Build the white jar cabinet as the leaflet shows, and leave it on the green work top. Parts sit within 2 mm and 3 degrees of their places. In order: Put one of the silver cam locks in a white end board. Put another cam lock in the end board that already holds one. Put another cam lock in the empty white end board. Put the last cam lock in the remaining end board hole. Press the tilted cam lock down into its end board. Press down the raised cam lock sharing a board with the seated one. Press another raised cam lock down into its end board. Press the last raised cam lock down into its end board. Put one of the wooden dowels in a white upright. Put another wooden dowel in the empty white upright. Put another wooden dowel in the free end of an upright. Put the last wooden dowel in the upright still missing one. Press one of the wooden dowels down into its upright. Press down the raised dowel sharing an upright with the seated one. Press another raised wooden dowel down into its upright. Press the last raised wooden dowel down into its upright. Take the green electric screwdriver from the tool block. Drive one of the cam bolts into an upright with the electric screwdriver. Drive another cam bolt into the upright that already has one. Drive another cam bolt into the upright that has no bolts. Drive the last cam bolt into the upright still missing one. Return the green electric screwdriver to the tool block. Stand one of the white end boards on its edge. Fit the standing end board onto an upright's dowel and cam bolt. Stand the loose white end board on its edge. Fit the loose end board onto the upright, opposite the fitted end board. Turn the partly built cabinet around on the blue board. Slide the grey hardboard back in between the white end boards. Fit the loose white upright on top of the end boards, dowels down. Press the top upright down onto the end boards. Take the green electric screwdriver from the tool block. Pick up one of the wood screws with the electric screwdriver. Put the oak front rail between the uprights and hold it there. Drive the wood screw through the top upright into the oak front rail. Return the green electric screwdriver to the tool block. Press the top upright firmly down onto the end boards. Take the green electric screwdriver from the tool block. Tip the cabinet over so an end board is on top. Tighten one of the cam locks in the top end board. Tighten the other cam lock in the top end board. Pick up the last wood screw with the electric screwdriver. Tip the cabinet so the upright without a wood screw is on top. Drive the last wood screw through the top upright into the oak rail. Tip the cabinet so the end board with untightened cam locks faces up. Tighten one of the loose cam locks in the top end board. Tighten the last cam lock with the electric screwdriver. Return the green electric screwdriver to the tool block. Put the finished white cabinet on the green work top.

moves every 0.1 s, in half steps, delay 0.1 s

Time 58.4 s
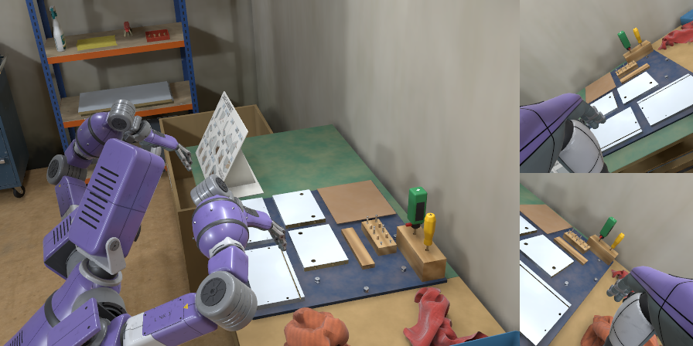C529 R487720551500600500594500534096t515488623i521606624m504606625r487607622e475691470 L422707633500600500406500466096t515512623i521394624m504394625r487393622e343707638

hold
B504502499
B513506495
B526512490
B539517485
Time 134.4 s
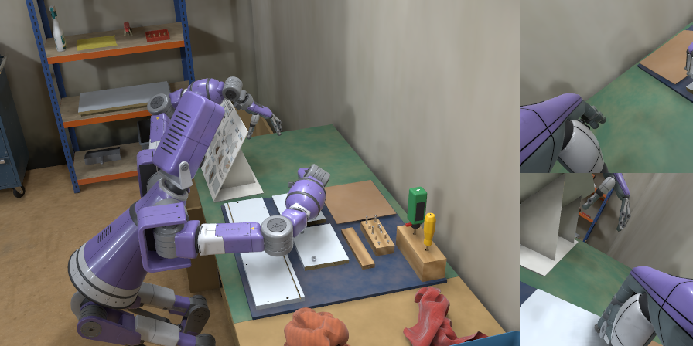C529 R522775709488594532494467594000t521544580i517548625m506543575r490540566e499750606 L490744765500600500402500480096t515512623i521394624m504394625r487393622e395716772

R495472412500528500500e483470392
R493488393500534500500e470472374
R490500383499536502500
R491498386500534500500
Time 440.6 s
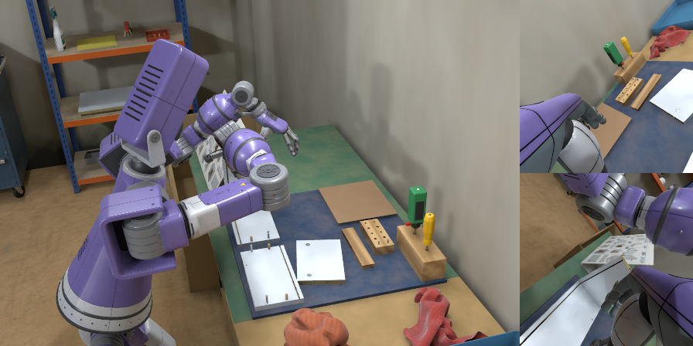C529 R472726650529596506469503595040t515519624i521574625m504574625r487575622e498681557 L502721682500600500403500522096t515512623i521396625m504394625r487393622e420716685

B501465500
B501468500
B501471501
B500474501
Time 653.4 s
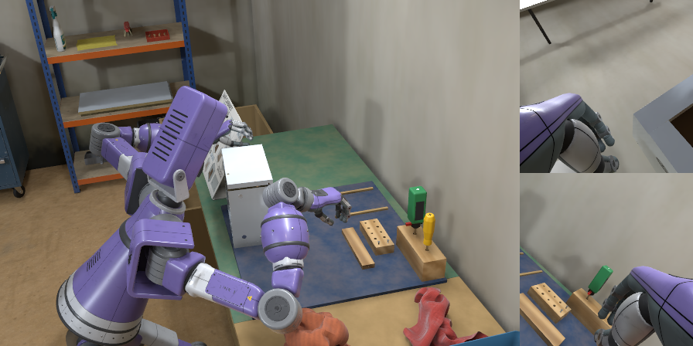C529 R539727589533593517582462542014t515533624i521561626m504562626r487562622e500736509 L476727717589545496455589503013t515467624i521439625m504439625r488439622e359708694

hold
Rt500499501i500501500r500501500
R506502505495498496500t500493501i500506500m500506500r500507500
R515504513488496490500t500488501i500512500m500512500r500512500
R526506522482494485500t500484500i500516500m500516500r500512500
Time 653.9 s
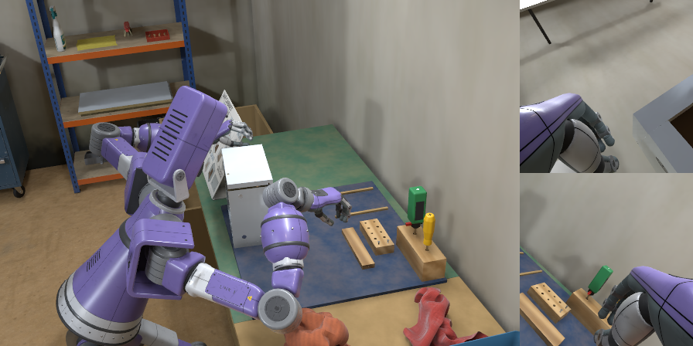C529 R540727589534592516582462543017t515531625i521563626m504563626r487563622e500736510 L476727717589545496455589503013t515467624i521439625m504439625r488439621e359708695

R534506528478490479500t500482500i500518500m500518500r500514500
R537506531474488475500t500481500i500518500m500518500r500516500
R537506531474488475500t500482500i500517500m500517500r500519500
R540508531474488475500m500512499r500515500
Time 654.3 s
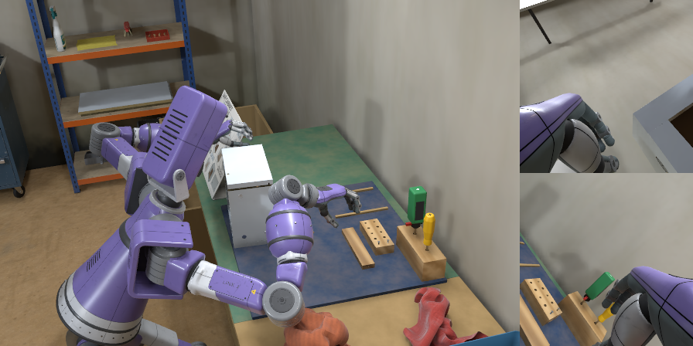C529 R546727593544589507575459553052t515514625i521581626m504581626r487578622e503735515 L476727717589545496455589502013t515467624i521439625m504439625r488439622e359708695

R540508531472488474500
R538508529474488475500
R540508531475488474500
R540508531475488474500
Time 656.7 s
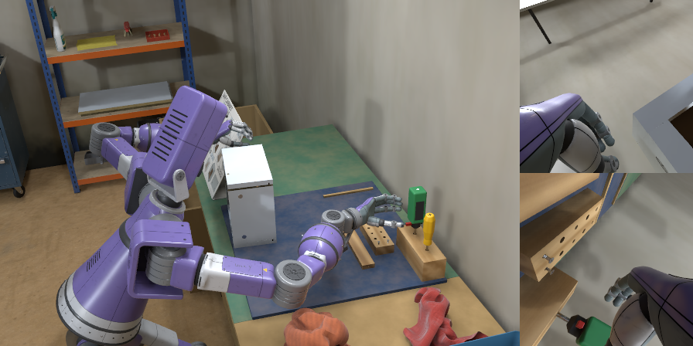C529 R591751624599507486514501599081t515499625i521595626m504596625r487596622e507742540 L476727717589545496455589503013t515467624i521439625m504439625r488439622e359708695

hold
R515500497
R539504494
R561506489
R573508488
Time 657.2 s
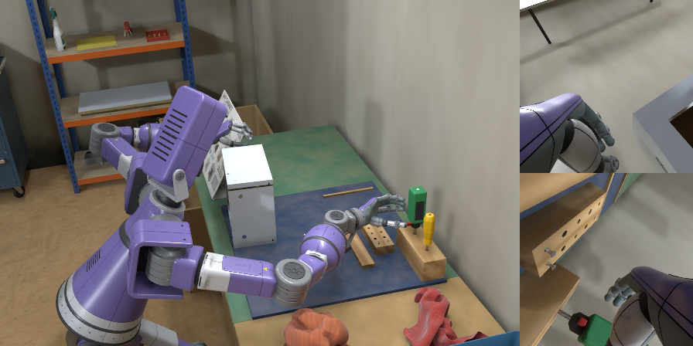C529 R594751623599507486514501599081t515499625i521595626m504596625r487596622e507742542 L476727717589545496455589503013t515467624i521439625m504439625r488439622e359708695

R571506489
R565506491
R550504493
R539502494
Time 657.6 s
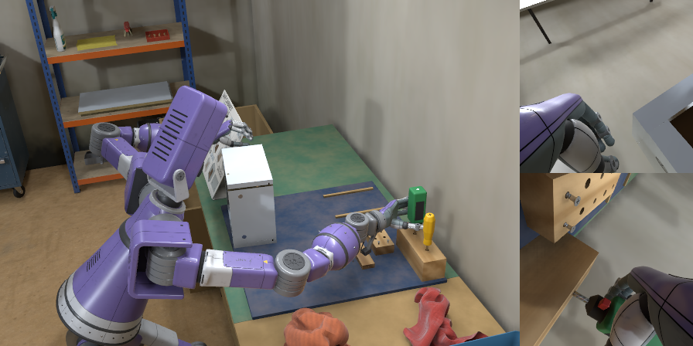C529 R609752621599507486514501599081t515499625i521595626m504596625r487596622e507740551 L476727717589545496455589503013t515467624i521439625m504439625r488439622e359708695

R525500495
hold
hold
Rt500498499i500501499m500499500r500501500
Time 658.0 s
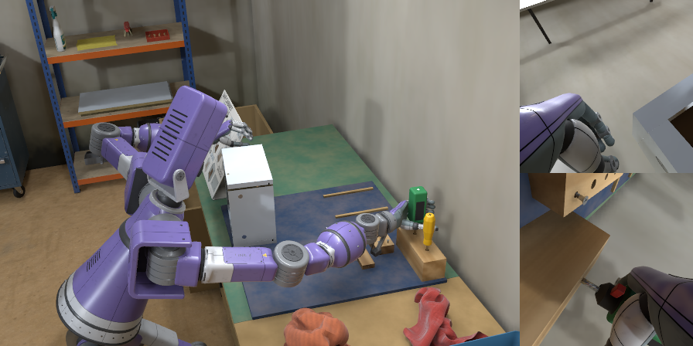C529 R615753620599507486514501599081t515499625i521595626m504596625r487596622e506739557 L476727717589545496455589502013t515467624i521439625m504439625r488439622e359708695

Rt500503499i500496499m500495500r500496500
Ri500496500
Rt500505500i500494500m500495500
Rt500506500i500493500m500495500r500496500
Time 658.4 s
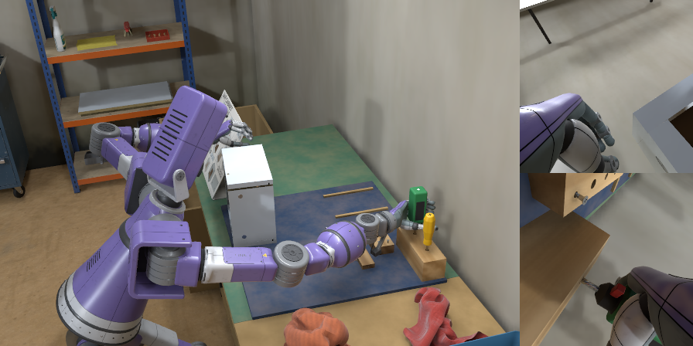C529 R615753620599507486514501599076t515500624i521592625m504592625r487593622e506739557 L476727717589545496455589503013t515467624i521439625m504439625r488439622e359708695

Rt500507500m500495500r500496500
Ri500494500m500495500r500496500
Rt500506500i500494500m500495500r500496500
Rt500505500i500494500m500495500r500496500
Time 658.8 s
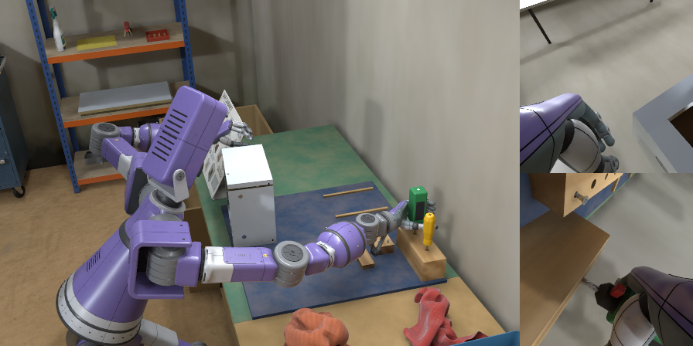C529 R615753620599507486514501599063t515507624i521585625m504586625r487589622e506739557 L476727717589545496455589503013t515467624i521439625m504439625r488439622e359708695

Rt500505500i500495500m500495500r500496500
Rt500505500i500495500m500495500r500495500
Rt500505500i500495500m500495500r500495500
Ri500495500m500495500r500495500
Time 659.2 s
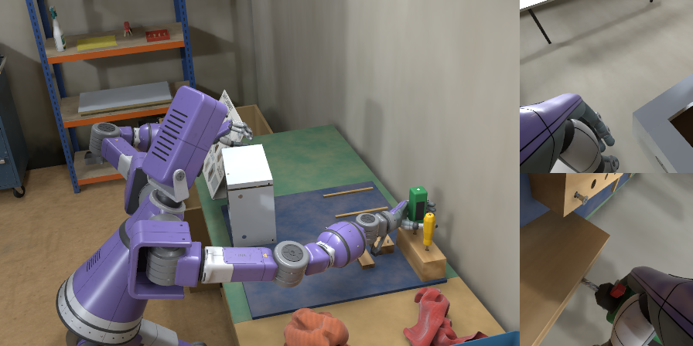C529 R615753620599507486514501599049t515514624i521577625m504579625r487583622e506739557 L476727717589545496455589503013t515467624i521439625m504439625r488439622e359708695

Rt500504500i500496500m500495500r500495500
Rt500504500i500496500m500495500r500495500
Ri500496500m500495500r500494500
Rt500504500i500496500m500495500r500494500
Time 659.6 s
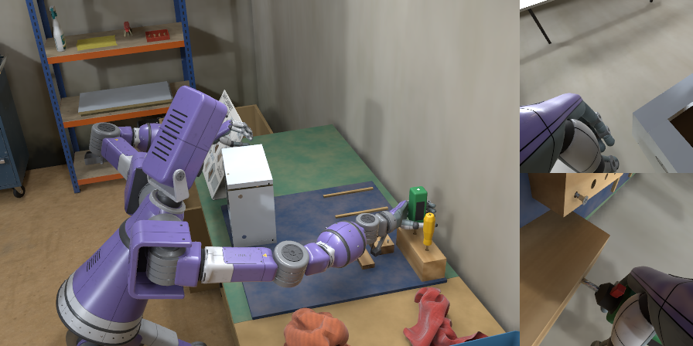C529 R615753620599507486514501599039t515519624i521572625m504573625r488577622e506739557 L476727717589545496455589503013t515467624i521439625m504439625r488439622e359708695

Ri500496500m500495500r500494500
Rt500504500i500496500m500495500r500494500
Rt500504500i500496500m500495500r500494500
Rt500504500i500501500m500495500r500494500
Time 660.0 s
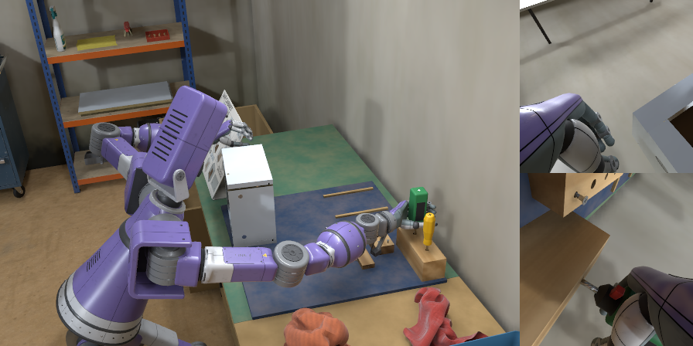C529 R615753620599507486514501599030t515522624i521567625m504567625r488569622e506739557 L476727717589545496455589503013t515467624i521439625m504439625r488439622e359708695

Rt500504500m500495500r500494499
Rt500504500m500495500r500494499
Rt500504500m500495500r500494500
Rt500504500m500495500
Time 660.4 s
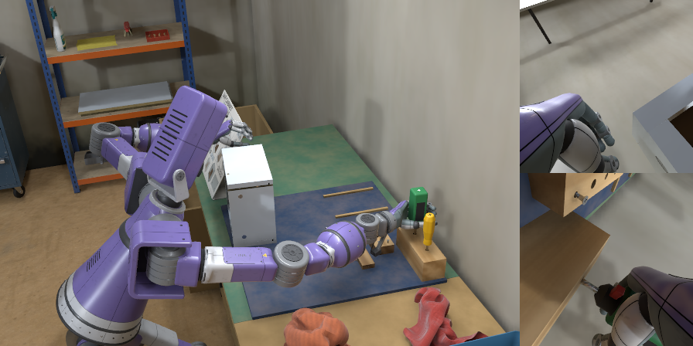C529 R615753620599507486514501599023t515527624i521569625m504561625r488562621e506739557 L476727717589545496455589503013t515467624i521439625m504439625r488439622e359708695

Rt500504500m500495500r500495500
Rt500504500m500495500r500494500
Rt500504500m500495500r500499500
Rt500499500m500495500r500501500
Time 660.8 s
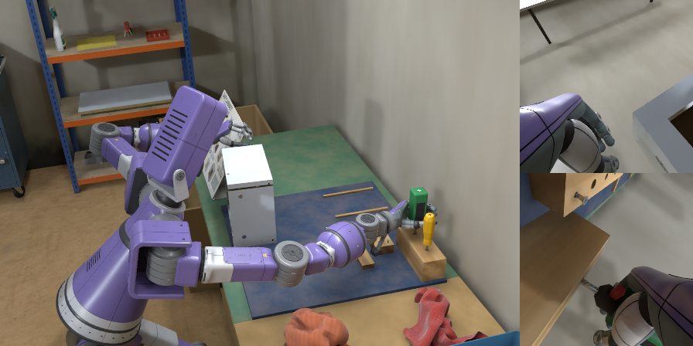C529 R615753620599507486514501599016t515531624i521569625m504556625r487557622e506739557 L476727717589545496455589502013t515467624i521439625m504439625r488439622e359708695

Rt500505498i500497499m500499499r500501499
Rt501516495i500491498m501498498r500498499
Rt503526490i499486496m501495496r501496499
Ri499488496m501494496r501496499
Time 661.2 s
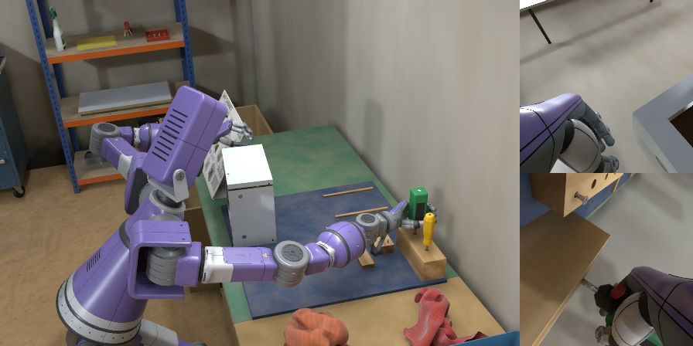C529 R615753620599507486514501599003t516540622i521564624m504552624r487557621e506739557 L476727717589545496455589503013t515467624i521439625m504439625r488439621e359708695

Rt502515494i499490497m500493497r501495498
Rt501513495i500492498r500495498
Ri500494499
Rt501515494m500496499r500498499
Rm500497499
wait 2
Rt504529484i500485495m501492496r501497499
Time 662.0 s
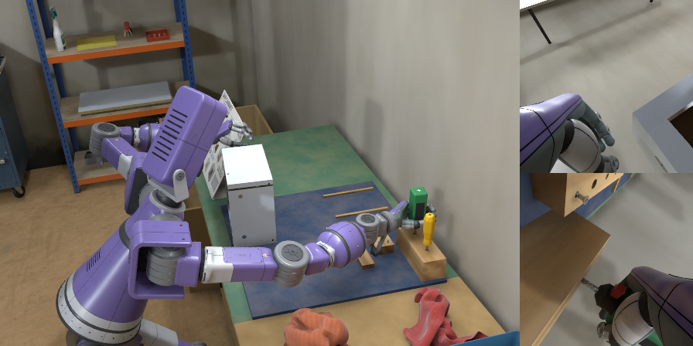C529 R615753620599507486514501599000t515541621i521560623m504549623r488554620e506739557 L476727717589545496455589503013t515467624i521439625m504439625r488439622e359708695

Rt506536478i499481492m501490494r501496498
Rt506536477i499480492m501488494r501495498
Rt505535478
Ri500484494m500490495r500497499
hold
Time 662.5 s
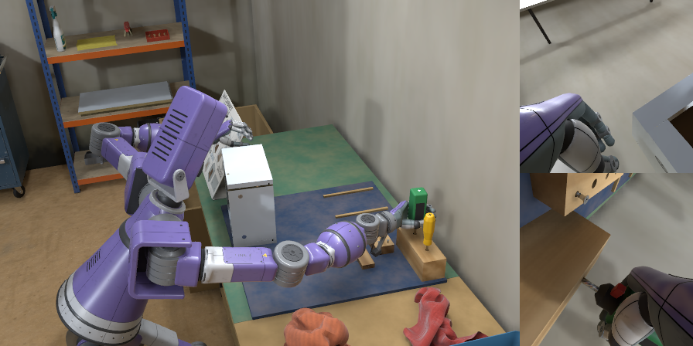C529 R615753620599507486514501599000t516542620i520556621m505547622r488552619e506739557 L476727717589545496455589503013t515467624i521439625m504439625r488439622e359708695

hold
hold
R500480503
R500460503
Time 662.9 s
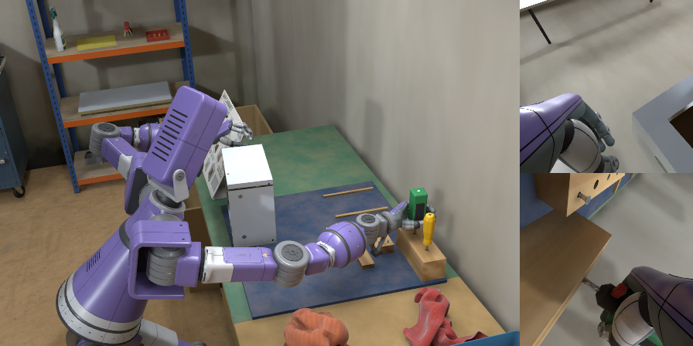C529 R615753620599507486514502599000t515542620i518556620m504547622r488551618e506739557 L476727717589545496455589503013t515467624i521439625m504439625r488439622e359708695

R500444503m501492496
R499442502
R499438502
R494440501
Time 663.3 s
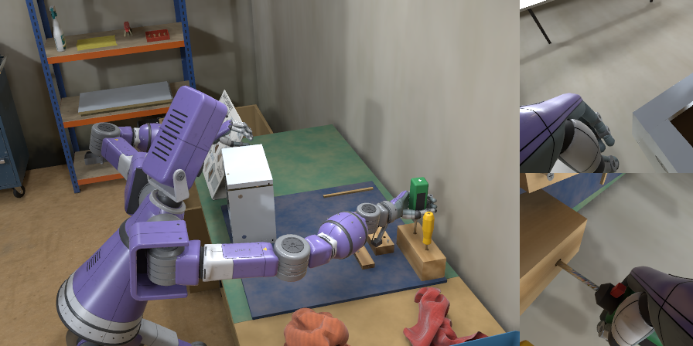C529 R615744620599507486514501599000t517542620i519556620m506547622r488551618e508733555 L476727717589545496455589503013t515467624i521439625m504439625r488439622e359708695

R471454504500492500500e508462457
R438474508500484500500t504536478i501485495m499490495e508474428
R410496511497476500500
R399514512497472500500
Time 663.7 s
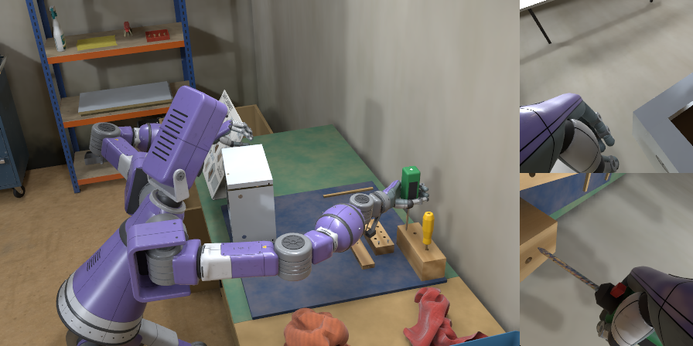C529 R609735621599506492508501600000t517542620i519556620m506547622r488551618e509725546 L476727717589545496455589502013t515467624i521439625m504439625r488439622e359708695

R406526510497474500500m501493496
R431526508497482500500
R461532506497488500500
R485532503
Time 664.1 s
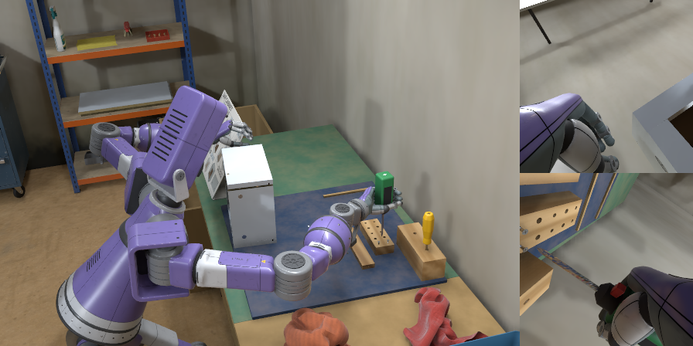C529 R589739624599506510490504599000t517542620i521557621m505547621r488551618e508728532 L476727717589545496455589503013t515467624i521439625m504439625r488439622e359708695

R497522500
hold
hold
R500498500
Rt503535478m500493497r500497499
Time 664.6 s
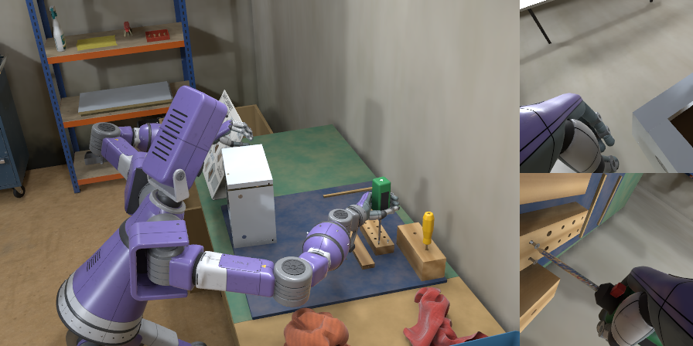C529 R588743625599506511489504599000t517542620i521557621m505547621r488551618e508732531 L476727717589545496455589503013t515467624i521439625m504439625r488439622e359708695

R500500503
R499500504
R497504503m502494498
R499508502
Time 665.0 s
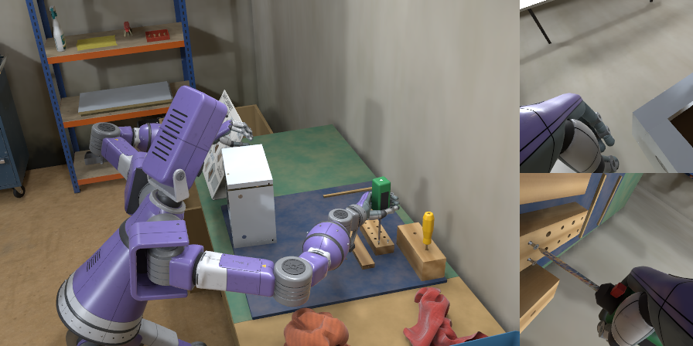C529 R588743625599506511489504599000t516542620i521557621m503547621r488550618e508732531 L476727717589545496455589502013t515467624i521439625m504439625r488439622e359708695

R500512500
R500514500t503535479m501492496
hold
R501514498
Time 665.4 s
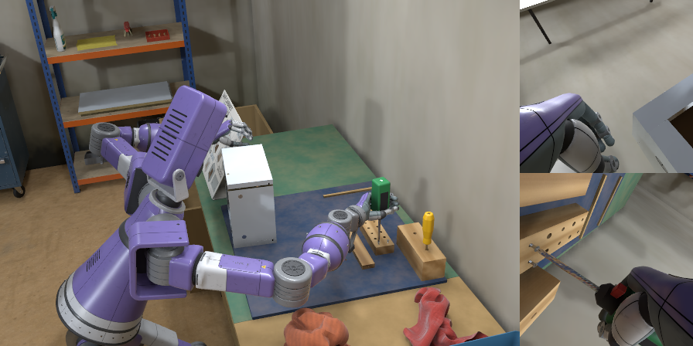C529 R588744625599506511489504599000t516542620i521556621m504547622r488551618e508733531 L476727717589545496455589503013t515467624i521439625m504439625r488439622e359708695

hold
R500508497
R498496499
R500484500
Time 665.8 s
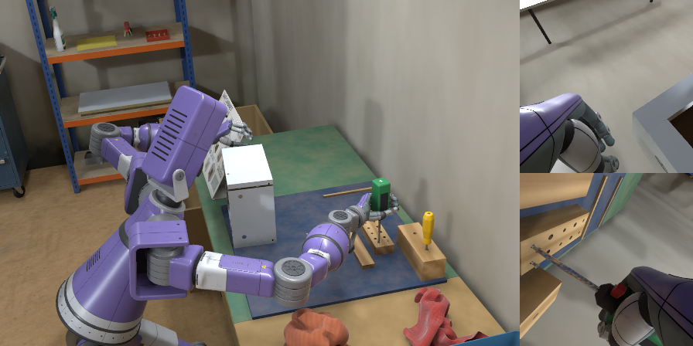C529 R588745625599506511489504599000t516542620i521556621m504547622r488551618e508733531 L476727717589545496455589503013t515467624i521439625m504439625r488439622e359708695

R500472500500500500500
R500468500
R500480500
R500492500
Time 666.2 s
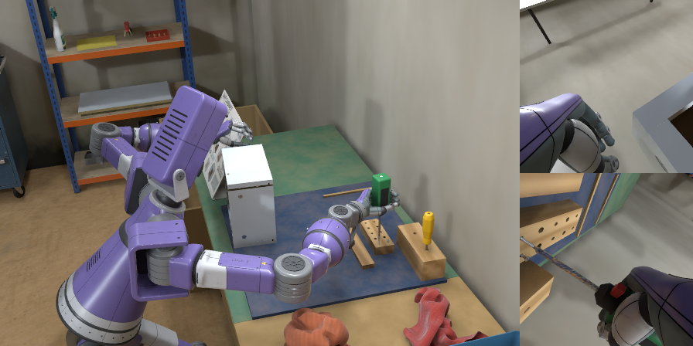C529 R588741625599506511489504599000t516542620i521557621m504547622r488551618e508730531 L476727717589545496455589503013t515467624i521439625m504439625r488439622e359708695

hold
hold
R500496500
R500482500
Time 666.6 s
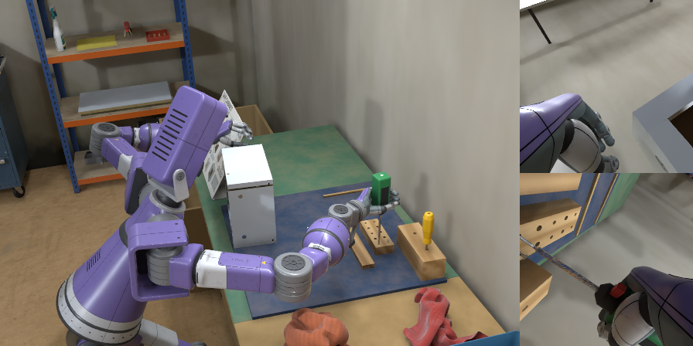C529 R588740625599506511489504599000t516542620i521557621m504547622r488551618e508729531 L476727717589545496455589503013t515467624i521439625m504439625r488439622e359708695

R500466500
R497450500
R497444500
R500448500
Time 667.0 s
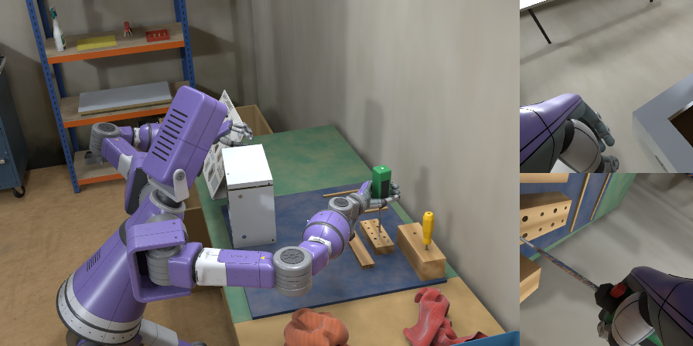C529 R588732625599506511489504599000t516542620i521557621m504547622r488551618e508724531 L476727717589545496455589503013t515467624i521439625m504439625r488439621e359708695

R500462500t502535479
R500480500
hold
R500498500
